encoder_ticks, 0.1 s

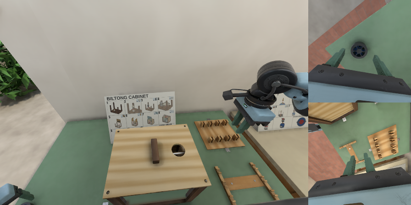R joints 116 72 -90 121 -85 96 -32, 392 -353 312, 0 -2 -100, 99 -16 0, 26. L joints 108 96 -128 113 -107 56 66, 272 519 65, 1 0 -100, 70 -71 1, 85. Torso joints 470. Base. Head -6 40. Camera 155 -8 659, 76 -8 -64, -10 -100 0
3372,2870,1020,3422,1086,3140,1685,26,3281,3143,596,3332,835,2681,2803,85,470,0,0,2048,1984,2505

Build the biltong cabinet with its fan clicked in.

3371,2870,1020,3422,1086,3140,1685,26,3274,3135,589,3324,834,2666,2808,85,470,0,0,2048,1984,2506
